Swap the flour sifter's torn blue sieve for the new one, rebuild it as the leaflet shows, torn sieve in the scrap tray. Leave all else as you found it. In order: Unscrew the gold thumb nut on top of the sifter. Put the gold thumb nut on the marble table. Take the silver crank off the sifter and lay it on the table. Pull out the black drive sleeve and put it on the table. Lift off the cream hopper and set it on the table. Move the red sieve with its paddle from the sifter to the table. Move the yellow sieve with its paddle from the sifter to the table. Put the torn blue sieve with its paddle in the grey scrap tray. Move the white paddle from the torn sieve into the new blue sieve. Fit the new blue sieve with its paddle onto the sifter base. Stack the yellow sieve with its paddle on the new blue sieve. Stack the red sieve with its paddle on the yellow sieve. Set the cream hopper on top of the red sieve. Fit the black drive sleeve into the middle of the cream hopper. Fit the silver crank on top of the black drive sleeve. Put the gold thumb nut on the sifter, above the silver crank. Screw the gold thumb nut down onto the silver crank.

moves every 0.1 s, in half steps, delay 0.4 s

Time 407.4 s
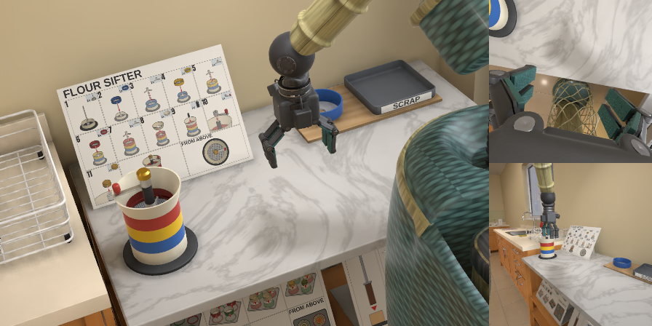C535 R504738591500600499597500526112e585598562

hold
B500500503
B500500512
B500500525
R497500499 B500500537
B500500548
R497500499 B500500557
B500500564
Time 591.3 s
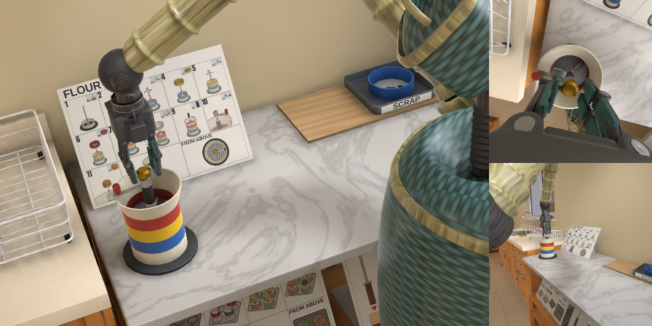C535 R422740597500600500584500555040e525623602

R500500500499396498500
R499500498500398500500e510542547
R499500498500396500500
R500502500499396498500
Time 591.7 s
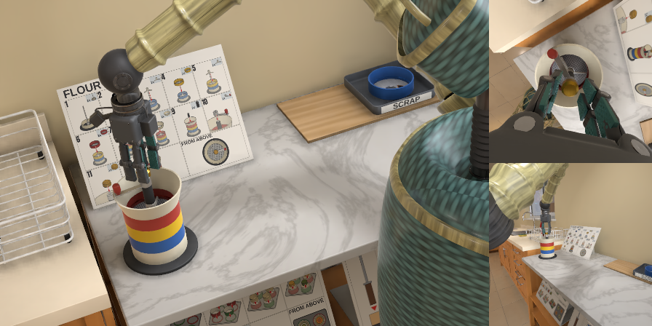C535 R422741597500600500520500598040e529632615

R499502498499396498500e506544536
R499500496500396500500
R501500497500398500500e506540532
R502500499499398498500
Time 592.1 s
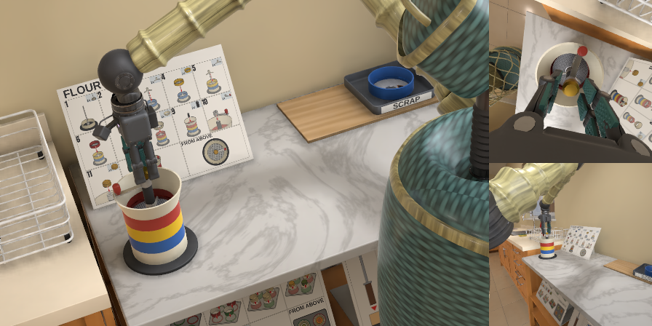C535 R422740597500600500444500583040e530641624

R499500498499396498500
R497500499500396500500e504536524
R499500498498396501500
R502502499500404500500e503534520
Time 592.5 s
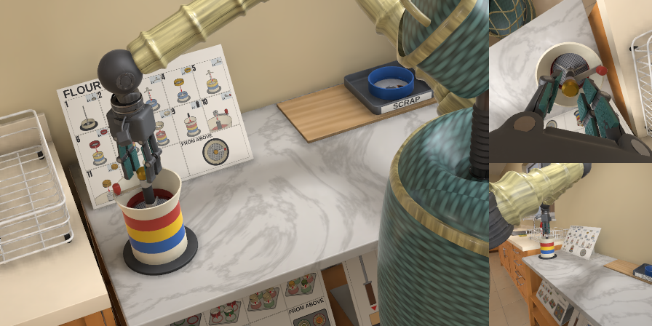C535 R422740597500600500402500519040e531650631

R500500500500442500500
R499500498500480500500
hold
R499500498500500500483
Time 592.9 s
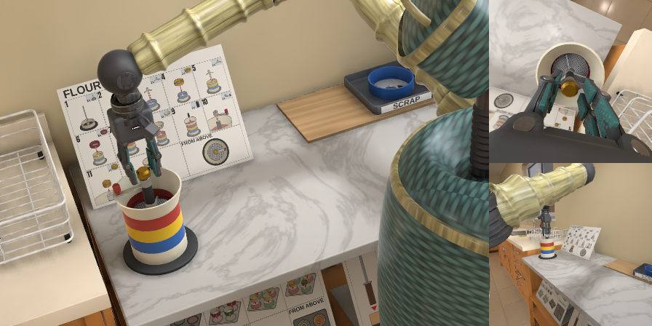C535 R422741597500600500417500444040e532657635

hold
hold
hold
hold
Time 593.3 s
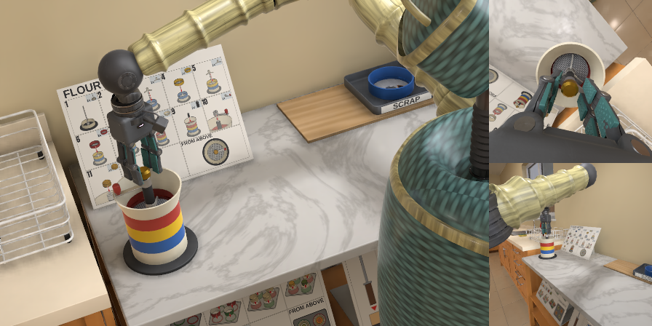C535 R422741597500600500429500430039e532658636

R499500498500500500494
hold
hold
R499500496500544500500
R499500498500588500500e499472484
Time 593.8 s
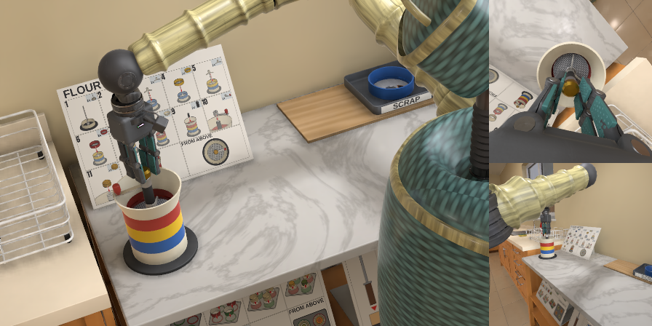C535 R422741597500600500429500430027e532658636

R499500498500602500500
R499500498500604500500e497468480
R499500498500606500500
R499500498500604500500e498464475
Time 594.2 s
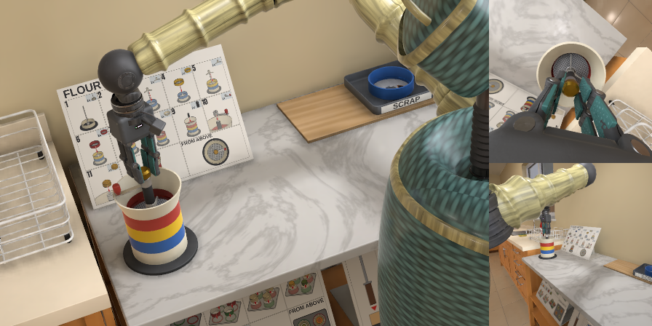C535 R422741597500600500410500457027e532655634

R499500498501602502500
R499500498501602502500e497462472
R500500500500604500500
R500500500500604500500e494460464
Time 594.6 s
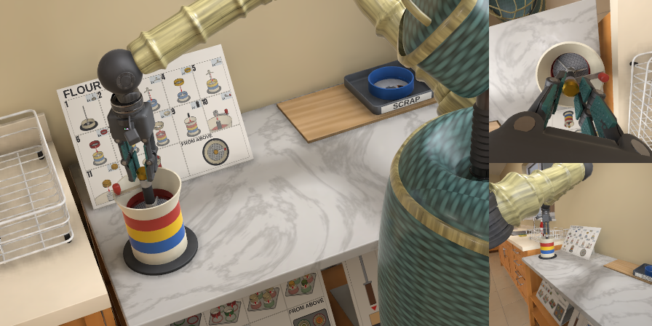C535 R422741597500600500406500534027e531648629

R500498500502604499500e494460462
R500498500502604499500
R500498500502604499500e490456453
R500498500502604499500
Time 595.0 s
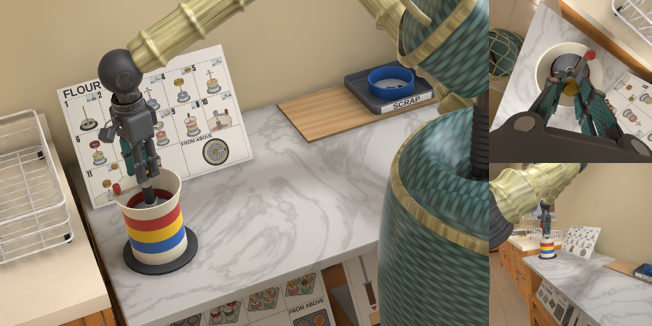C535 R422741597500600499458500591027e530639622

R500498500502604499500e489458447
R501498502503604501500
R501498502503602501500
R501498502502604499500e483464436
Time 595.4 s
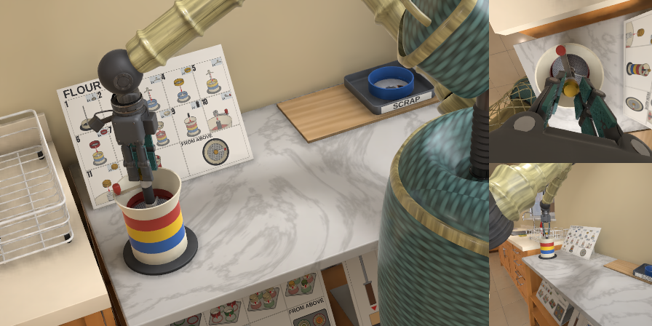C535 R422741597500600499535501594027e528630612

R501498502500604500500
R501498502502602499500
R501498502502604499500e478470423
R501498502503606501500
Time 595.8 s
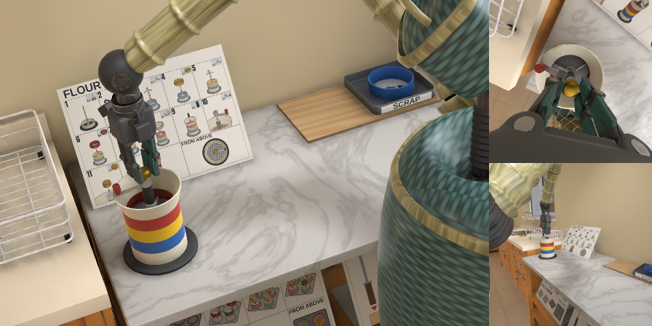C535 R422741597500600500592500540027e524622599

R501496504502604499500e476478424
R501496504502602499500
R501496504503604501500e475486420
R501496504502604499500
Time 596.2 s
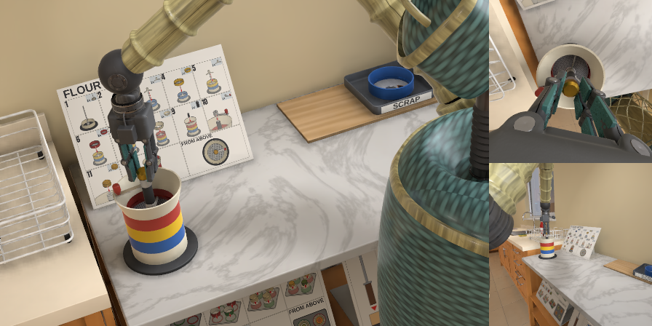C535 R422741597500600499593500463027e520616584

R501496504502604499500e472496417
R501496504504596501513
R501496504504560499500
R501496502502520499500
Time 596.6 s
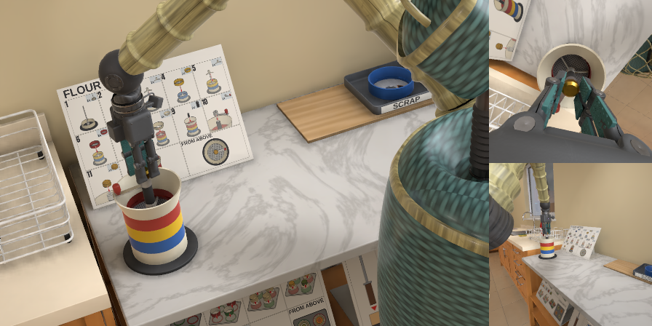C535 R422741597500600499539499408027e514613568

hold
R500502500500492500500
R499502498500454500500e513498540
R499500498499416498500
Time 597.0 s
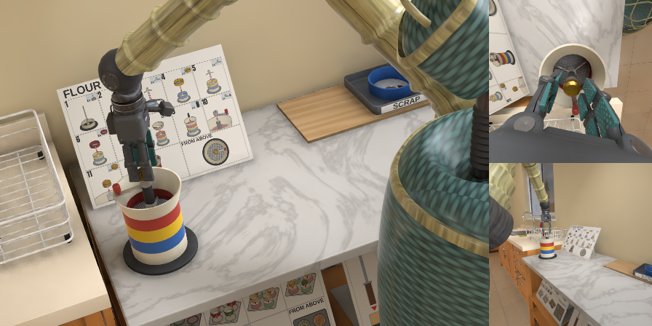C535 R422741597500600500493500400040e511613556

R501500502499400498500e526502578
R500500500500396500500
R501500497500396500500e529510581
R501500497499396498500
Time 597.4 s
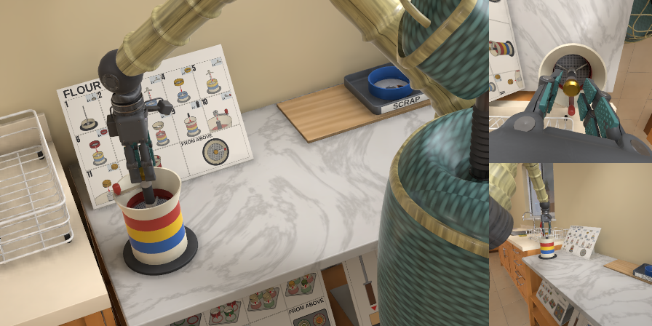C535 R422741597500600500526500403040e513613564

R500500500499398498500e524520576
R498500501500398500500
R499500498500396500500e521526575
R501500497499396498500
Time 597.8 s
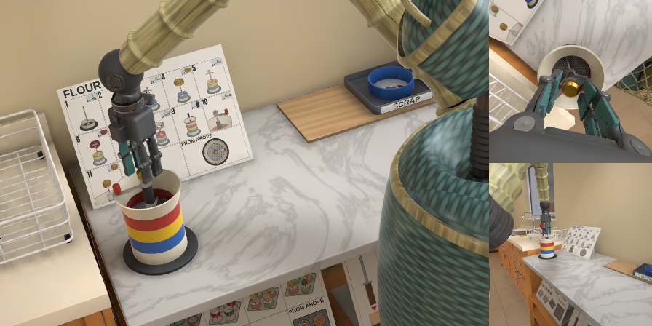C535 R422741597500600500587500451040e519615581

R502502499499396498500e519534570
R499502498500398500500
R499500498499398498500e517540562
R499498498499398498500
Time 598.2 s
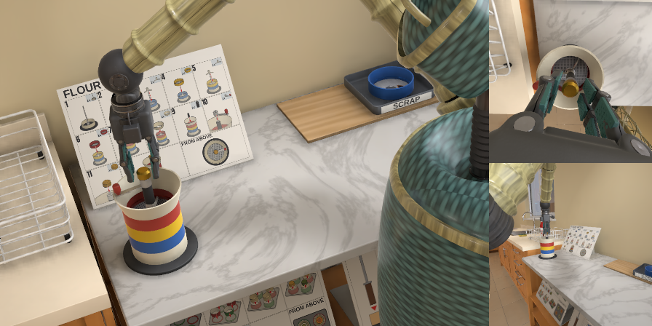C535 R422741597500600500596500528040e524620597

R499500498500398500500e513542557
R499502498500398500500
R499502498499396498500
R499500498499396498500e509544546
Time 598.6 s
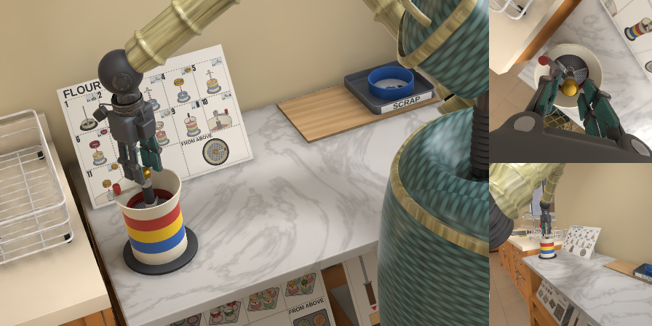C535 R422741597500600500548500588040e527629610

R499500498500398500500
R500500500500398500500e509542539
R502500499499396498500
R499502498499396498500
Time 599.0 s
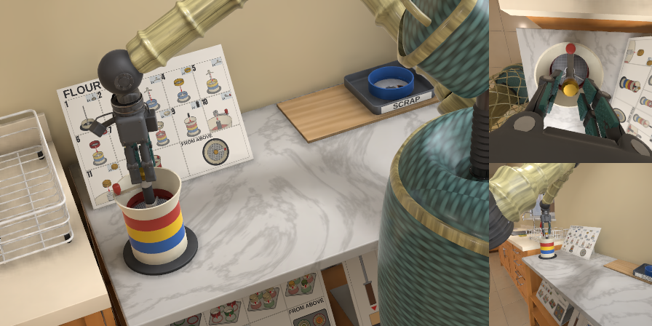C535 R422741597500600500471500596040e529638621

R499500498500398500500e506540530
R499500498500398500500
R500500500500396500500
R499500498500396500500e504536524
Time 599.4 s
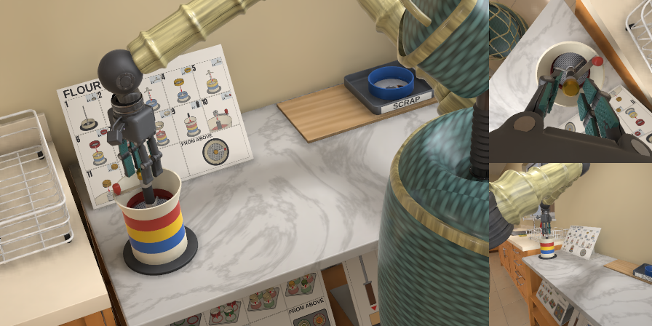C535 R422741597500600500411500546040e531646628

R501500496499396498500
R500502500499404498500e500534519
R500500500500440500500
hold
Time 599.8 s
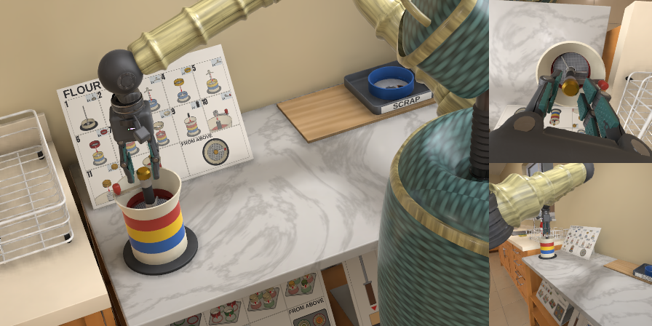C535 R422741597500600500405500470040e532654634

R499500498500498500500
R499500498500500500483
hold
hold
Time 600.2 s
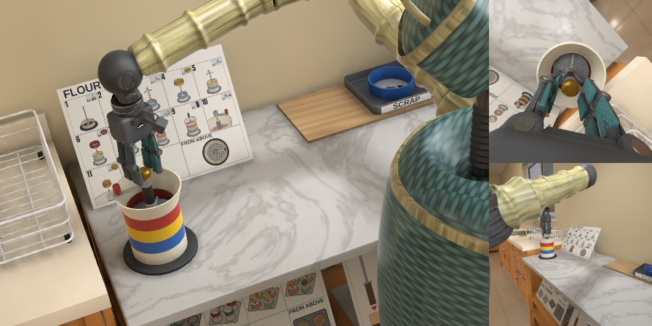C535 R422741597500600500428500430040e532659636

hold
hold
R499500498500500500494
hold
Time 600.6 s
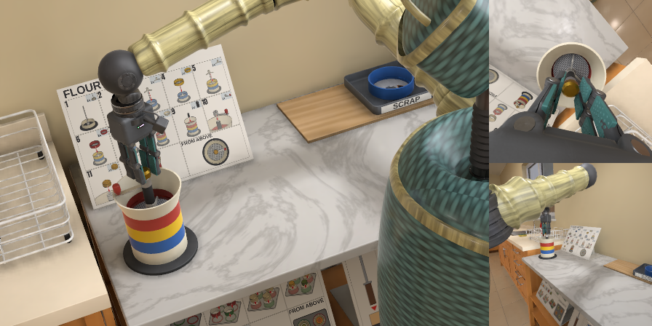C535 R422741597500600500429500430027e532659636

hold
R499500498500544500500
R499500498500588500500e499474485
R499500498500604500500
R500500500500604500500e500468481
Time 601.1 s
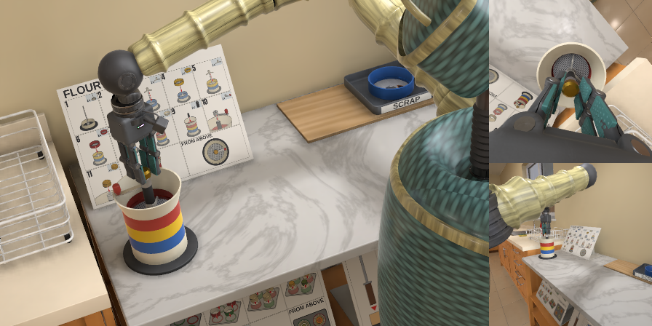C535 R422741597500600500429500430027e532659636

R500500500501602502500
R500500500501604502500e498462475
R500498500500604500500e496464474
R500498500500604500500
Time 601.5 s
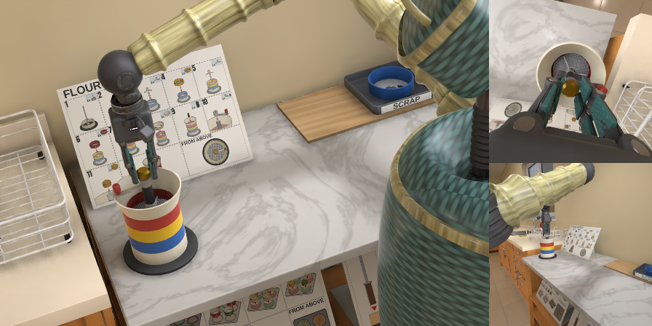C535 R422741597500600500400500495027e531652632

R500498500502604499500e496460468
R500498500502602499500
R503498501502604499500e494460462
R503498501502604499500
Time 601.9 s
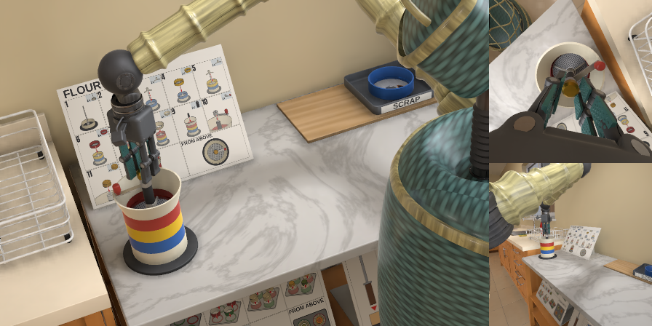C535 R422741597500600499427500568027e531644626

R503498501502604499500e491458454
R503498501502602499500
R503498501502602499500
R503498501502604499500e485458444
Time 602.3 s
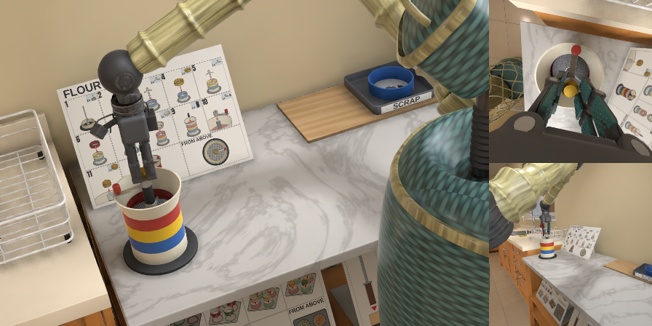C535 R421741597500600500497500600027e529635618

R503498501502604499500
R503498501500604500500e483462438
R503498501502604499500
R503498501502604499500e481468430
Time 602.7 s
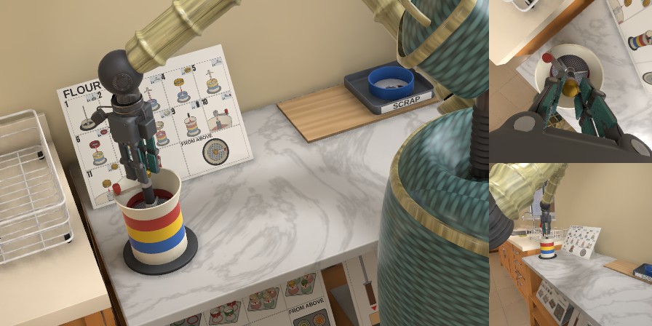C535 R421741597500600500569500573027e526627607

R501498502502604499500
R501496502502604499500e479474425
R501496502503604501500
R501496502503604501500
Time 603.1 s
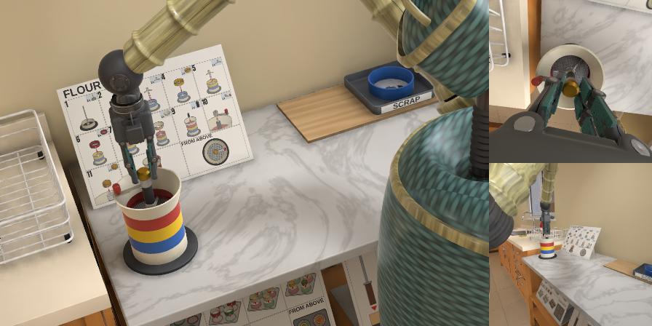C535 R422741597500600499600500502027e523619593

R501496504502602499500e474484422
R501496504502602499500
R501496504503604501500e473494420
R501496504503596501513
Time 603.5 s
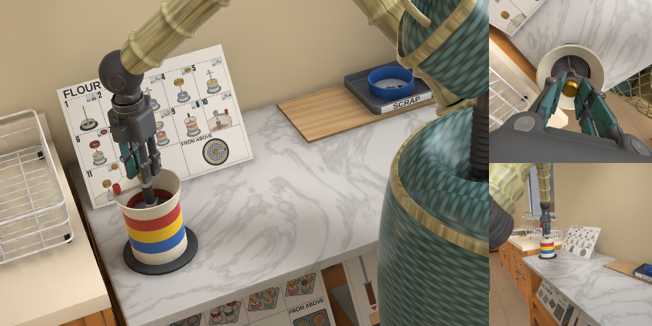C535 R422742597500600499571500430027e517614577

R499496504503558501500
R499496504502520499500
hold
hold
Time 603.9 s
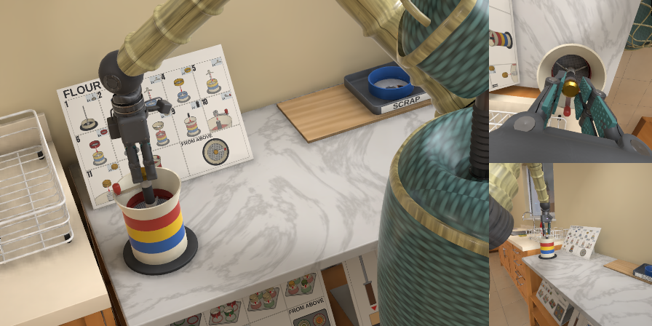C535 R422742596500600499503499400027e512613561

hold
R501500496502492499500
R501500497500456500500
R500500500500416500500e524500566
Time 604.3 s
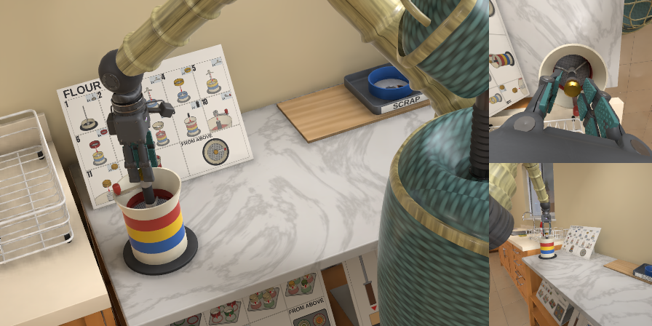C535 R422741598500600500493500400040e511613559

R501500502500400500500
R500500500499396498500e527508580
R499500498499396498500
R499502498499398498500e524516578
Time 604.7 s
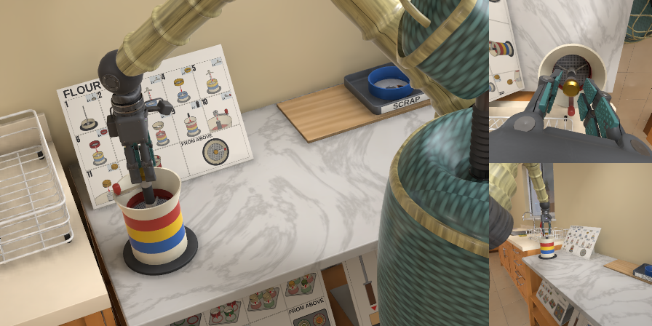C535 R422741597500600500526500403041e514613565

R500500500500398500500
R500500500500398500500e524524576
R501500497499398498500
R499502498499398498500
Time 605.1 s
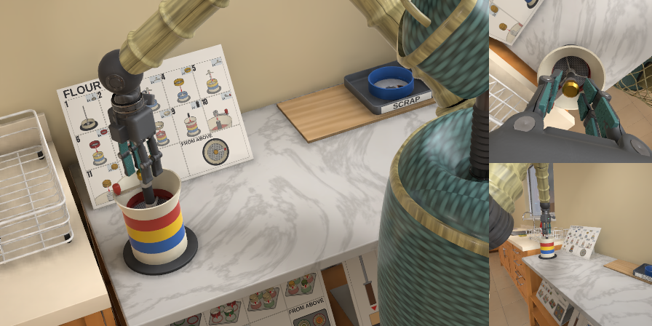C535 R422741597500600500587500451040e519615582

R499500498499396498500e518536568
R499500498500396500500
R500500500500398500500
R501500497499398498500e514542561
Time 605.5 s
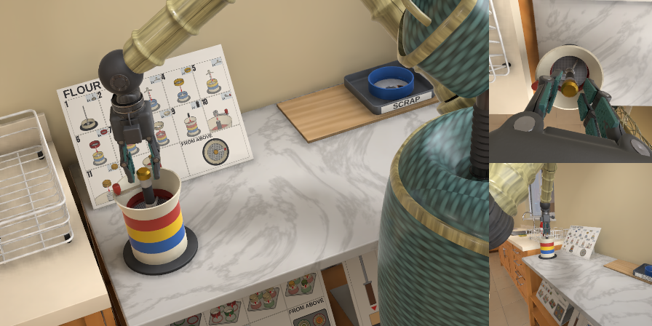C535 R422741597500600500596500528040e524621597

R499500498499398498500
R500502500499396498500
R499502498500396500500e510544547
R499500498500396500500
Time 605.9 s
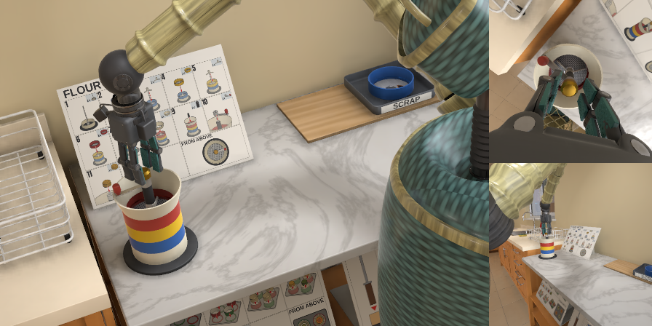C535 R422741597500600501548499588041e528629611

R500500500499398498500e508544542
R499500498499398498500
R499502498500396500500
R501500497500396500500e506540532
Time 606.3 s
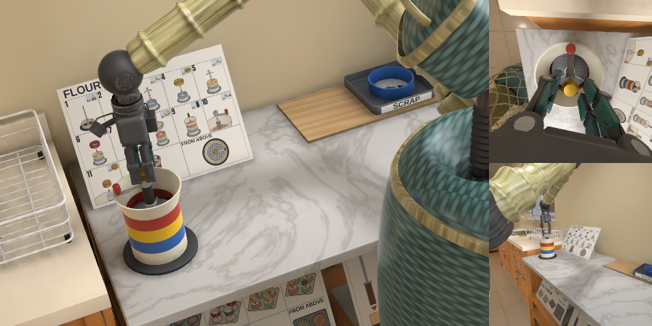C535 R422741597500600501471499596041e530638621

R501500497499396498500
R500500500499398498500e503540527
R497500499500398500500
R499500498498396501500e503536522
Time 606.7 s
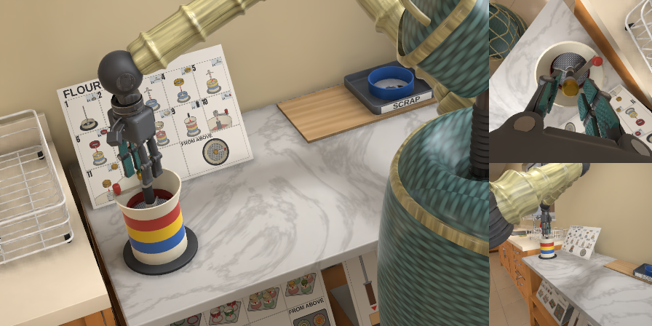C535 R422741597500600501411500546040e531647629

R501500497500396500500
R500502500500404500500e502532518
R499500498500440500500
R500500500500480500500
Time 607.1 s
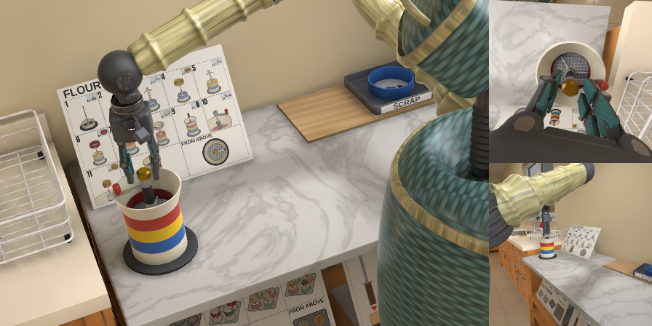C535 R422741597500600500405500469040e532655634

hold
R499500498500500500482
R499500498
hold
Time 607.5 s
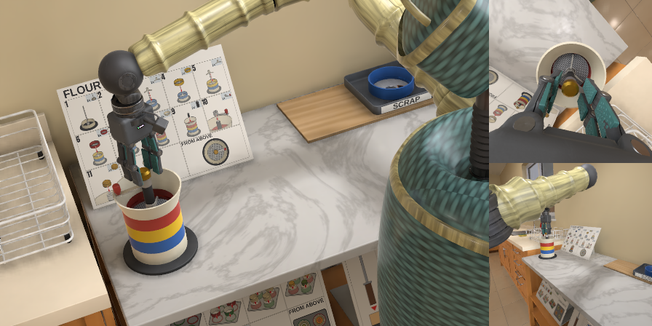C535 R422741597500600500429500430040e532660637

hold
hold
R499498498500500500494
hold
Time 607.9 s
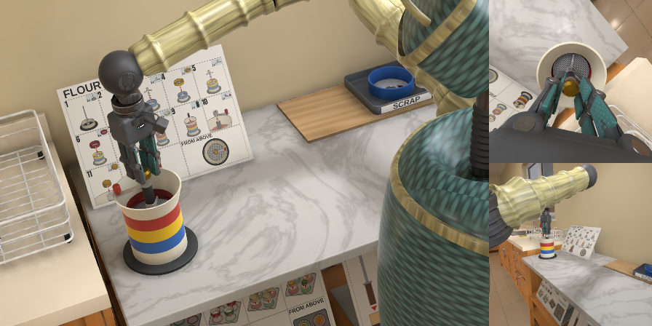C535 R422741597500600500429500430027e532659636

hold
R499498498500544500500
R499500498500590500500e499474485
R499500498500604500500
R499500498500604500500e498468482
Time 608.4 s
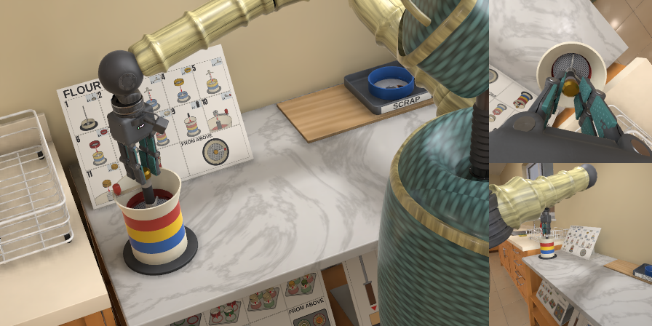C535 R422741597500600500429500430027e532659636

R500498500500604500500
R500498500500604500500e499466477
R500498500500604500500
R500498500500604500500e497462472
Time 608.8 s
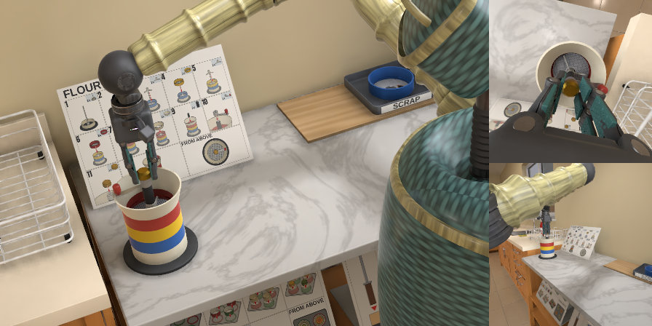C535 R422741597500600500400500495027e531653633

R500498500502602499500
R500498500502604499500e495460466
R500498500503602501500
R500498500502604499500e493458460
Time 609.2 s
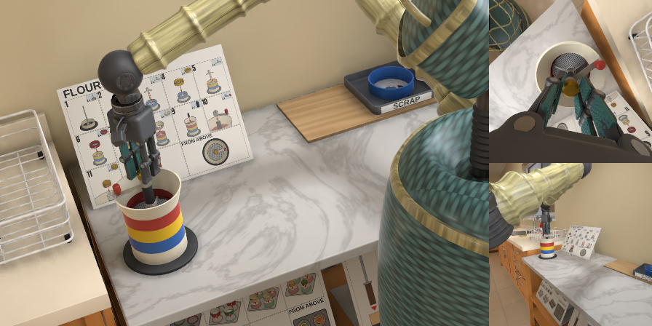C535 R422741597500600499427500568027e531645627

R501498502502606499500
R501498502502604499500e490458453
R501498502502602499500
R501498502503604501500e488458445
